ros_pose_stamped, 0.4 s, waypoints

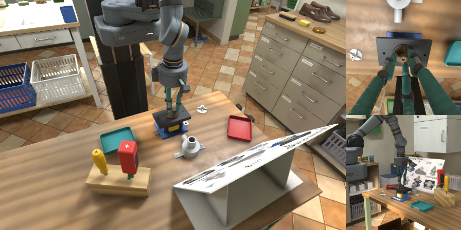R 501 61 121, -1 1 -100, 70 -72 -1, 29. Base. Camera 1006 -186 637, -64 32 -70, 43 90 2
pose: {position: {x: 0.5013, y: 0.0612, z: 0.1208}, orientation: {x: -0.926, y: -0.377, z: 0.003, w: 0.005}}
gripper: {position: 0.0290}
base: {forward: 0.0000, left: 0.0000, turn_left: 0.000}

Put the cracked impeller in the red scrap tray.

pose: {position: {x: 0.5007, y: 0.0613, z: 0.1185}, orientation: {x: -0.926, y: -0.377, z: 0.003, w: 0.004}}
gripper: {position: 0.0070}
base: {forward: -0.0001, left: -0.0008, turn_left: 0.000}
